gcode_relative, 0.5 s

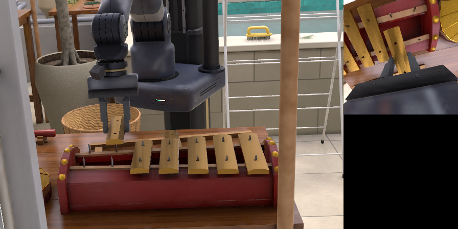R 593 206 133, 14 8 -99, 49 -87 0, 38. Base. Camera 1581 895 585, -83 -45 -34, -47 88 -5

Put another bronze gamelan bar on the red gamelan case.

G91 G1 X51.3 Y26.1 Z-0.8 A0.1 B0.0 C-1.8 S18.0
